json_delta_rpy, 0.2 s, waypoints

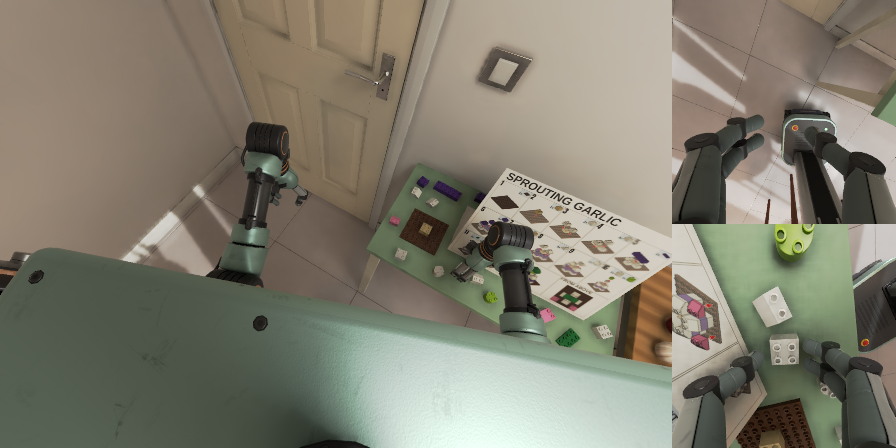R 415 -334 769, 0 1 -100, -82 57 0, 42, tips 0 -30 146, 12 29 146, -12 28 146. L 468 219 914, 0 0 -100, 0 -100 0, 44, tips 0 31 146, 12 -30 147, -12 -30 147. Base. Camera 114 11 1561, 43 8 -90, 19 -98 0

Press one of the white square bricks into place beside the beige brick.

{"right": {"position": {"x": -0.3, "y": 0.5, "z": -6.0}, "rotation": {"roll": -0.1, "pitch": -0.1, "yaw": 0.0}, "thumb": {"thumb_x": 0.0, "thumb_y": 0.0, "thumb_z": 0.1}, "index": {"index_x": 0.0, "index_y": 0.1, "index_z": -0.1}, "middle": {"middle_x": 0.0, "middle_y": 0.1, "middle_z": -0.1}}, "left": {"rotation": {"roll": 0.0, "pitch": -0.1, "yaw": 0.0}, "grip": 0.36, "thumb": {"thumb_x": 0.0, "thumb_y": 0.0, "thumb_z": 0.1}, "index": {"index_x": 0.0, "index_y": 0.0, "index_z": 0.4}, "middle": {"middle_x": 0.0, "middle_y": 0.0, "middle_z": 0.4}}}
